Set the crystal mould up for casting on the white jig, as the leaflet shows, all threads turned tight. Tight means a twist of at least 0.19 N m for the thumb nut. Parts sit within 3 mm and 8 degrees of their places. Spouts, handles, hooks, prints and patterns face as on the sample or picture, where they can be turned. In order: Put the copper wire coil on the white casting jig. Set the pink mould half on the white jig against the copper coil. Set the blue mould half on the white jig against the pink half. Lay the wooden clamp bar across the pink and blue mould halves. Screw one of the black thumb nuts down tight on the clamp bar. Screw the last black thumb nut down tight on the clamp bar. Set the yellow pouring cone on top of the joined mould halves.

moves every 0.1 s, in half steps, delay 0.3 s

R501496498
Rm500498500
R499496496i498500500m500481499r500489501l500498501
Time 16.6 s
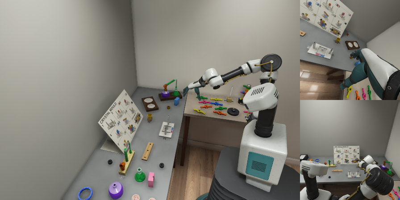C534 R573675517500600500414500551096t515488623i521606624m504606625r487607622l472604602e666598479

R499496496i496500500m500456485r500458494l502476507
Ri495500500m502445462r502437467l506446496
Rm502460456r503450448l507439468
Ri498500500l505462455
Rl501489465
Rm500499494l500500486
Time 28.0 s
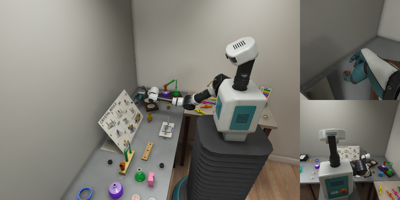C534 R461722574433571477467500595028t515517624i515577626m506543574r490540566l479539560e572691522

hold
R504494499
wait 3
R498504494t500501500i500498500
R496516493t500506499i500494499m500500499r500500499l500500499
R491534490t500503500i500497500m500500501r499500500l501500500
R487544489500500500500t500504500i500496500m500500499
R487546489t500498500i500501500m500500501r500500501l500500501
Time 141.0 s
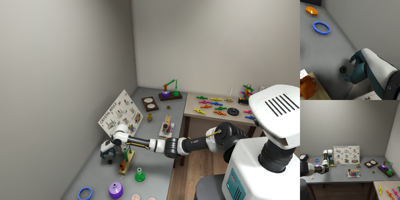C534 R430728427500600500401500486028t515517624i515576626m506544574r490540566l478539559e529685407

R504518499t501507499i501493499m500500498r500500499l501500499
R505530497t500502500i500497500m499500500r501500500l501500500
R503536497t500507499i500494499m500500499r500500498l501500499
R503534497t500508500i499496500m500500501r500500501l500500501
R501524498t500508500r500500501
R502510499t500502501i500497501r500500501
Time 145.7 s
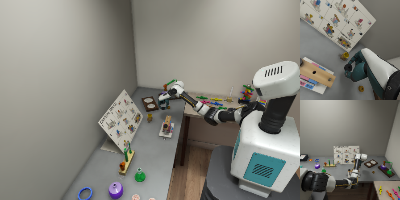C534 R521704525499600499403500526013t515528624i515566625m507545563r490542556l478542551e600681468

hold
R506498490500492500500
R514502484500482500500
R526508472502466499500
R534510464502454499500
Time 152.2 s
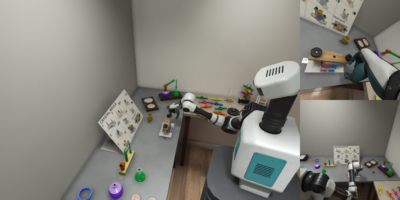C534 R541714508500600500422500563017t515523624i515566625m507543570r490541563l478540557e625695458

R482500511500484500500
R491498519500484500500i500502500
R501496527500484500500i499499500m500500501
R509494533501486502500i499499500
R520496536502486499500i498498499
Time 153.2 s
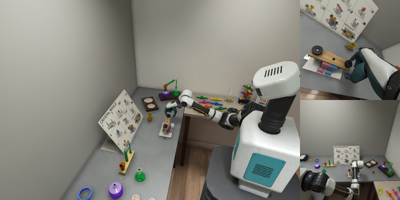C534 R537715515500600499408500539022t515523624i514578626m507543572r490541564l478540558e626687467

R508496475500484500500i501498500
R502496468500484500500
R493498465500484500500i500503501
R487498466500484500500i500505501
R481498476498484501500i500507502
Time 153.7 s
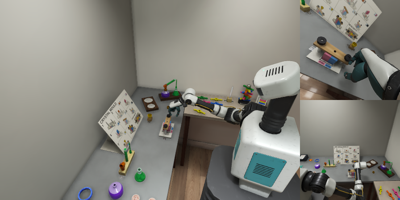C534 R542715514500600500404500527016t515523625i515566624m507543572r490541564l478540558e633683470

R480498487500484500500i500507501
R480498501500484500500
R483498513500484500500i499503500
R487496522500484500500i499501500
R492496531500486500500
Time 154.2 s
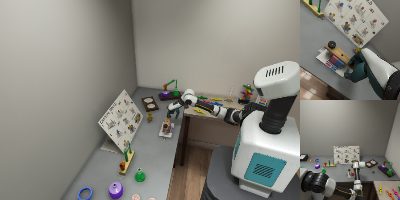C534 R538715508500600500401500512019t515523625i516571625m507543572r490541564l478540558e629685469

R498496530502492499500i498502500
hold
Ri499493500
Ri499491500
Ri500490499
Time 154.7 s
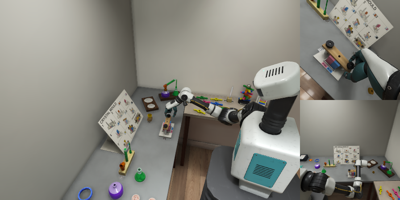C534 R535715513500600499400500500023t515523625i515578626m507543572r490541564l478540558e622684470

Ri501488499
Ri501486498
R509498510i502485498
R513498524500500500500i502484497
R520498528i502483497
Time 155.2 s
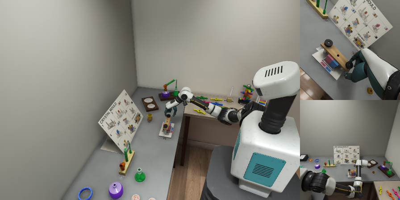C534 R535714513500600499400500500023t515523625i513579626m507543572r490541564l478540558e622684470

R524498520i503483497
R528498505i503484497
R526496489
R519496476
R512496468i499505502m500500501r500500501
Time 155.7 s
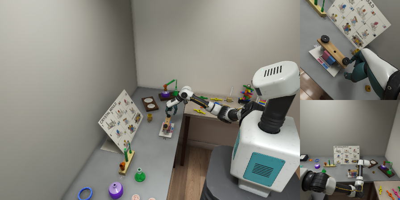C534 R538715519499600499400499500017t515523625i515567624m507543572r490541564l478540558e625681473

R503498464i498510503l501500501
R496498464t500499500i499510502r500500501
R489498468i499510502m499500501
R481498476i499510501
R477498490i499509501
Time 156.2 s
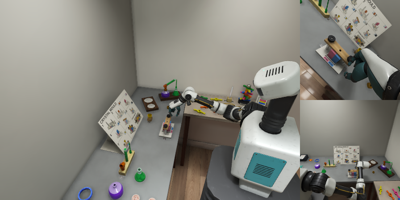C534 R542715513500600500400500500015t515523625i516563624m507543573r490541565l479540558e632680473

R476498504i499505500
R474498517i499501500
R467498530
R474498526
R487496514i499499500
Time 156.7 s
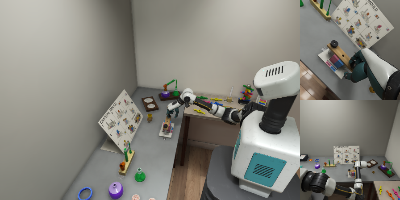C534 R537715509500600499400500500021t515522625i515573626m506543574r490541565l479540559e625684469

Ri500498500
R501494496502500499500t500503500i500496500r500500501
Rt500512500i501487500
R499496496t501509498i501491498r500499500
Rt502522493i503478493m500500498r500500497l500500498
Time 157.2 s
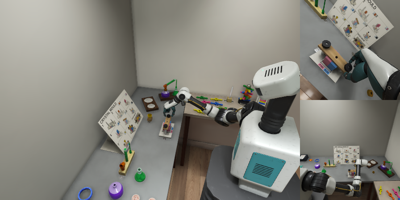C534 R532715514500600499400500500021t515522625i515573626m506543574r490541565l479540559e618685469

Rt504535484i506465483m501500497
Rt506542479i508460479r500500497l500500497
Rm500500497r500500497
Rt506542479i507459478m500500497l501501498
R499496498500500500500i508459478m500500497r500500497l501501498
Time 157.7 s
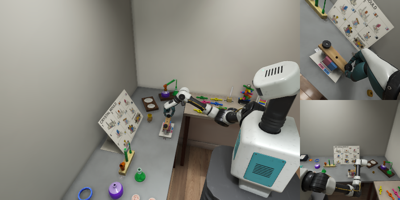C534 R532715514500600500400500500011t515529624i516566625m506543572r490540563l479540557e617685469

Rm500500497l500501498
Rt506541478m500500497r500501497l500500498
hold
Rm500500497r500501498l500501498
hold
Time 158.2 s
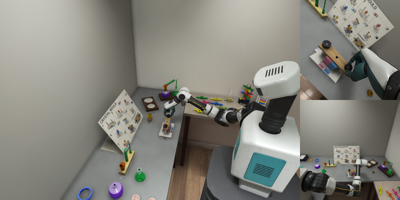C534 R532715514500600500400500500010t515530624i516567625m507543568r490540560l479541554e617685469

Rm500501498r499501498
hold
R499496498500504500500
R499496498500514500500
R499494498500526500500
R499496498500540500500
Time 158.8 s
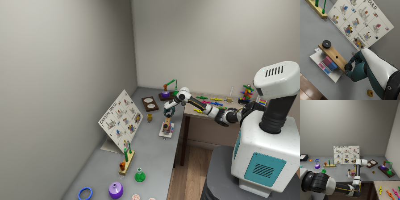C534 R532715514500600499400500500010t515530624i516567625m507544563r490542556l478542552e617685469

R499496498500552500500
R499496498502558499500
R499496498502558499500
R499496498502558499500t509541479m500501499r500501499l500500499
R500496500499560498500
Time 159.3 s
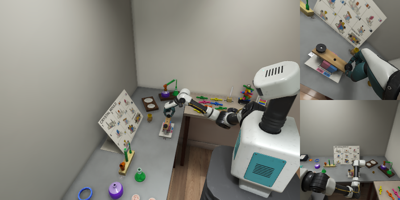C534 R532715513500600499405500531010t513530624i516567625m507544563r490542556l478542551e618690464

R500494500499560498500
R502496499502558499500
R502496499502558499500t511542478
R502494499501552498500
R502496499499540498500
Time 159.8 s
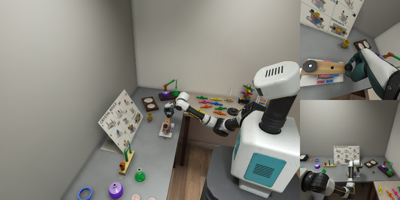C534 R532715513500600499432501574011t512530624i516566625m507545562r490543555l478542551e610697454

R502496499499528498500
R504494499500522500500
R504494499502520499500t514542478
R504496499501520498500
R504494499499520498500
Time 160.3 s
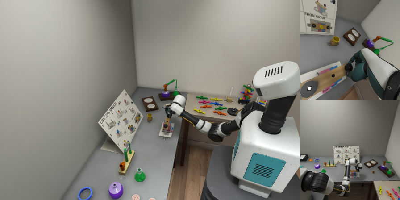C534 R532715513500600499461501592011t511530624i517566625m507545562r490543555l478542551e602699448

R504494499499520498500
R504496499500520500500
R504496499500520500500
R504494499499522498500
R504496499499522498500t514542477
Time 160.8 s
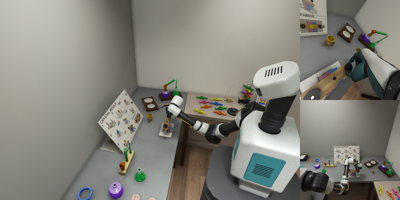C534 R532715513500600499478500598011t512530624i517567625m507545562r490543555l478542551e597699446

R504496499499520498500
R506496498499520498500
R506496498501520498500
R506496498502520499500
R501496498500498500500
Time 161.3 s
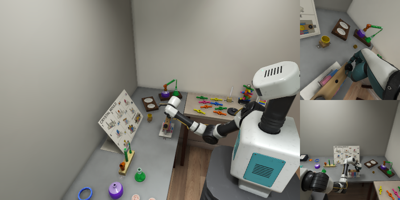C534 R531715513500600499495501600011t514530624i517566625m507545562r490543555l478542551e592698444

hold
Rt514542477i507460478
hold
hold
R505494497t509535484i505467485
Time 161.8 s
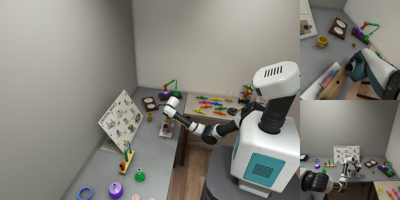C534 R531715513499600500499500600010t514530624i517566625m507545562r490543555l478542551e591698443

Rt504514496i502487496
Rt500499500i500501500
R503492497t500497500i499503500
R501482498t500496500i499504500
R496472501499500502500t500492500i499506500m500499505r500499502l500499501
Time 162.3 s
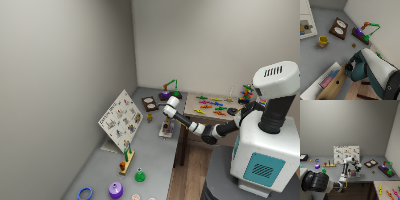C534 R531715513499600500499500600011t517529624i517567625m507545562r490543555l478542551e591698443

R482470511497494513500t499493500i499506500m500499506r500498506l501498505
R468476521497490526500t499492500i499507500m500500506r500499505l501499504
R457494532494486539500t499490500i499507500m500500506r500499507l501499506
R450510538492484546500i500505500m500500505
R446522539491482550500t500495500m500499504r500499504l500499504
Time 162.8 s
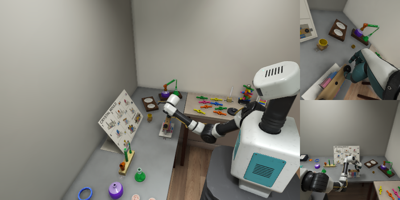C534 R530711514496600499498501600022t516522624i516574625m507544566r490541558l478541552e590696445

R444524540493482552500r500500502
R444526540493484552500m500500501
R444526540493484550500
R448524539492484548500l501500500
R455520535493486543500
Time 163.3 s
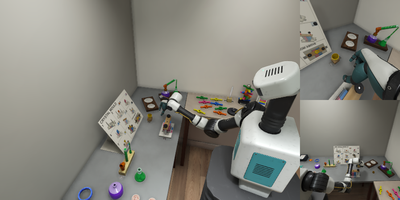C534 R514714525456589488481504598035t515512624i515581625m507543573r490540566l478539559e599693456

R466514528495490535500
R478508518498494523500
R489502507
R496500501500500506500
hold
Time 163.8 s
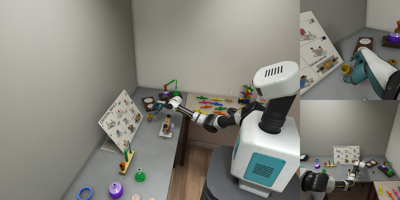C534 R501719534430567476468502595035t515512624i515581625m507544574r490540566l479539559e596688461

R501498498500500500500
hold
hold
hold
R496504493t500503500i500497500
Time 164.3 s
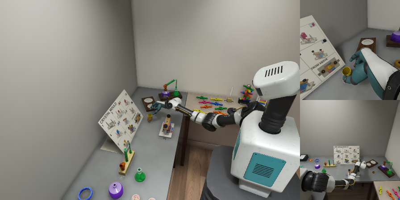C534 R500720535428564475468501595035t515512624i515581625m507544574r490540566l479539559e595687461

R491514490t500505500i500495500m500500498r500500498l500500498
R487526489t500503500i500498500m499500500r500499500l500501500
R485532492502498501500t500505500i500496500m500500499r500500499l500500499
R485530490t500509500i500495500m500500502r500500501l500500501
R490522492t500505500
R497508495t500503500i500495500m500500501r500500501
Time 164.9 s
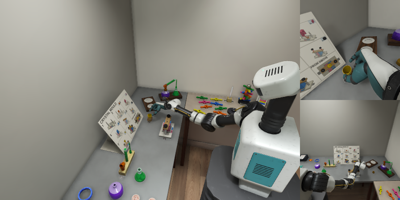C534 R497725533428565475468501595030t515516624i515577625m506544573r490540565l479539559e591686460

R501500496t500503500i500495500
Ri499500500
Rt500502499i500497499m500500499
Ri501496499m500500497r500500498l501500498
R501494496t500503499i501494499r500500497
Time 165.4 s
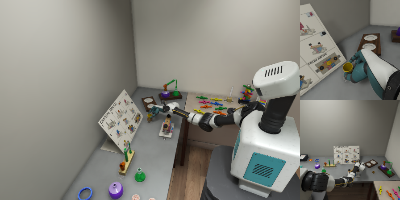C534 R496729533428564475467500594021t515522624i515572626m506544574r490540566l478539559e589686459

R499482496m500500497l501500497
R501470496t500504500m500500497r500500497
R501460498r500501498l500501498
R505456495
R514446484500504500500m500500499r500501499
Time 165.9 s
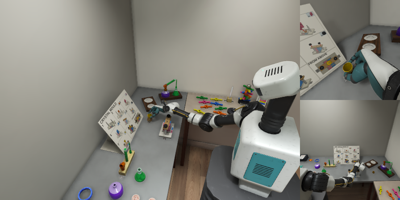C534 R495728533428564475467500594020t515522624i516571625m506544571r490540563l479539557e590686459

R531440469500510500500
R550446447500518500500
R564454431500524500500
R572462423500526500500
R572464423501526502500
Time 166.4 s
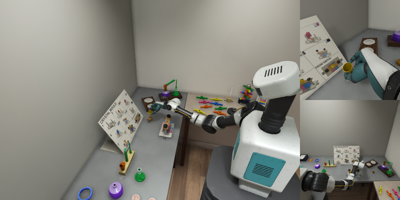C534 R499716529427565479472500596020t515522624i515571625m506544568r490541561l479540555e601693456

R571468425499524502500
R569470426498524501500
R566472429500524500500
R557480435500522500500
R543494451500516500500
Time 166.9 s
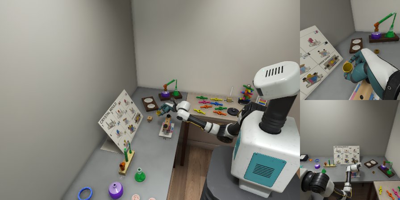C534 R518707511424564496495500600020t515522624i515571625m506544568r490541561l479540555e622703445

R525506470500508500500
R511510487
R503508495
hold
hold
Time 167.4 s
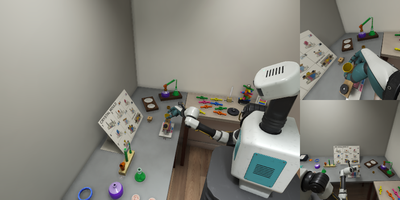C534 R529704500424564507509499600020t515522624i515571625m506544568r490541561l479540555e628707436

hold
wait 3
R498498499
hold
hold
R499496498500502500500
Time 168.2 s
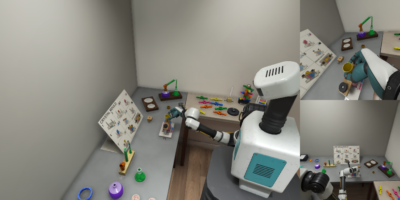C534 R530705499424564507509499600020t515522624i515571625m506544568r490541561l479540555e629707435

hold
hold
R499500498498500501500
R502504499496500501500
R502508499
R502510499498502501500
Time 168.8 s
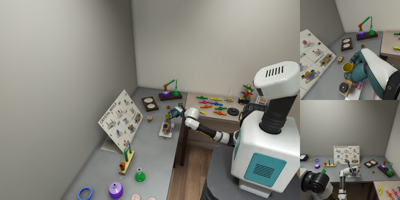C534 R529705500424564508510500600020t515522624i515571625m506544568r490541561l479540555e629707435

R499510498
R499508498
R499504498
hold
Rt502505500i500497500
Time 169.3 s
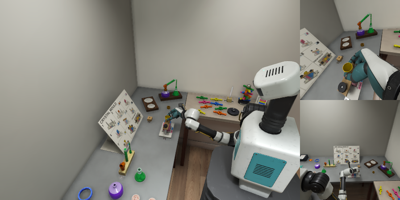C534 R530708500423564507511502599020t515522624i515571625m506544568r490541561l479540555e630707435

hold
hold
R499500498t500503499i500496499
R499502498
R499506498
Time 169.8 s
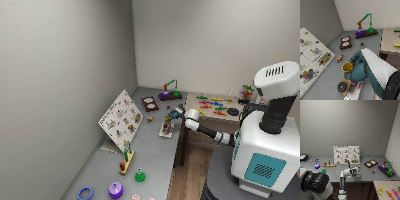C534 R530709500423564507511502599020t516523625i515571626m506544568r490541561l479540555e630707434

R501510498501498502500
R501512498
R501510498
R499504498
hold
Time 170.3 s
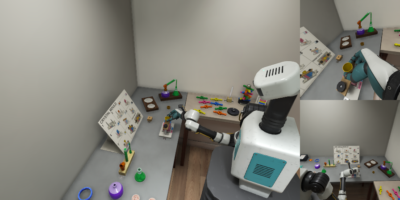C534 R530711500423563507510502599020t516522624i515571625m506544568r490541561l479540555e630707434

Rt499504500
hold
hold
R499496498t499502499i500498500
Rt500500499i500501500
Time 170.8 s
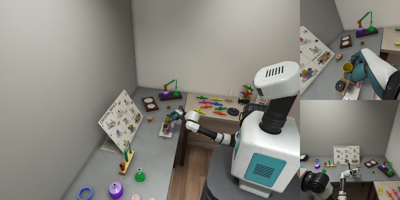C534 R530712500423563506510502600020t516522624i515571625m506544568r490541561l479540555e631707434

Rt500498500i500502500
R499494498t500496500i500504500
R505484497
R514472496t500495500i500505500m500500502r500500502l500500501
R530450496t500491500i500509500m500500504l500500502
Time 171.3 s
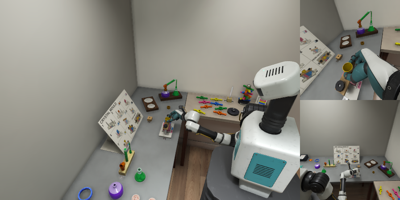C534 R530712500423563506510502600023t516521624i515573625m506544568r490541561l479540555e631707434

R545434496m500500504
R554434494m500500503r500500502l500500502
R556448493i500502500m500500502
R550462493t499499500r500500502
R535476493m500500501l500499501
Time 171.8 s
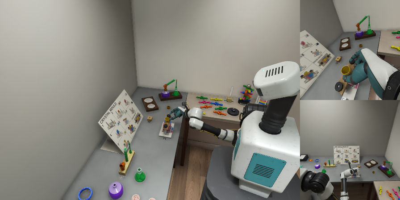C534 R537702500423563506510502599037t516511624i515583625m506544572r490541563l478540557e644700445

R519488493r500499501
R507494494
Rr500500501l501500501
hold
hold
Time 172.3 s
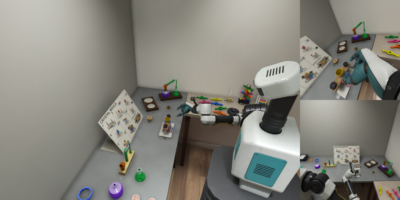C534 R548695499423563506510502600039t515509624i515584625m506544574r490540565l478539559e661678462

hold
hold
hold
R496498499
hold
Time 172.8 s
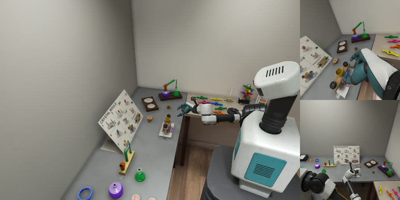C534 R548695498423563506510502600039t515509624i515584625m506544574r490540566l479539560e661677462

hold
hold
hold
hold
hold
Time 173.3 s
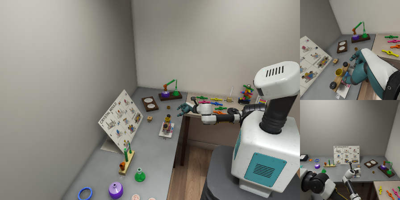C534 R548695499423563506510502600039t515509624i515584625m506544574r490541566l479539560e661678462

done
